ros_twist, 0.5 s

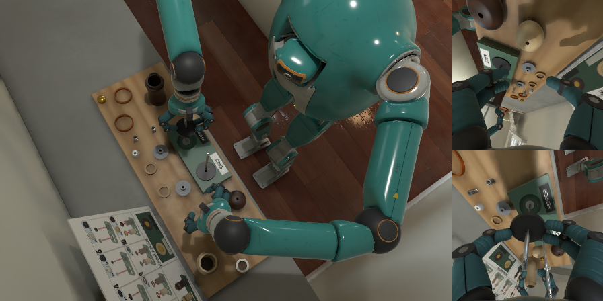R 468 -11 135, 12 13 -98, -93 35 -7, 47, tips 0 -32 130, 12 33 132, -12 31 131. L 537 186 112, -3 -49 -87, 95 26 -17, 57, tips 0 38 137, 12 -36 137, -12 -37 137. Base. Camera 647 326 1010, -25 -24 -94, -84 54 9

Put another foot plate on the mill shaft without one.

right_twist: {linear: {x: 0.001, y: 0.000, z: -0.039}, angular: {x: 0.00, y: 0.00, z: 0.00}}
right_gripper: {position: 0.031}
right_thumb: {thumb_x: 0.000, thumb_y: 0.000, thumb_z: 0.000}
right_index: {index_x: 0.000, index_y: 0.000, index_z: 0.000}
right_middle: {middle_x: 0.000, middle_y: 0.000, middle_z: 0.000}
left_twist: {linear: {x: 0.000, y: 0.000, z: 0.000}, angular: {x: 0.00, y: 0.00, z: 0.00}}
left_gripper: {position: 0.057}
left_thumb: {thumb_x: 0.000, thumb_y: 0.000, thumb_z: 0.000}
left_index: {index_x: 0.000, index_y: 0.000, index_z: 0.000}
left_middle: {middle_x: 0.000, middle_y: 0.000, middle_z: 0.000}
cmd_vel: {linear: {x: 0.000, y: 0.000}, angular: {z: 0.000}}
